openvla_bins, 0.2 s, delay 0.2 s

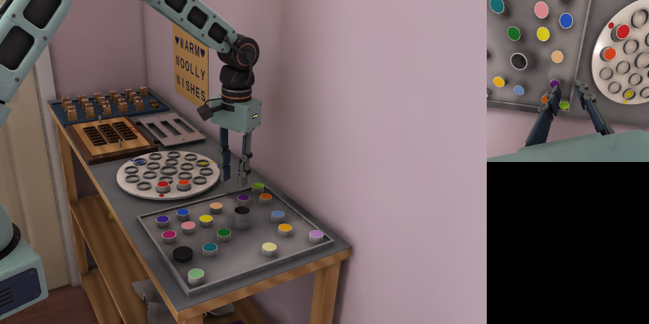R -21 28 1079, -4 90 44, -81 -28 51, 36. Camera 568, 3 -90 -44

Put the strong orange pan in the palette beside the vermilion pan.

147 135 127 128 136 131 67
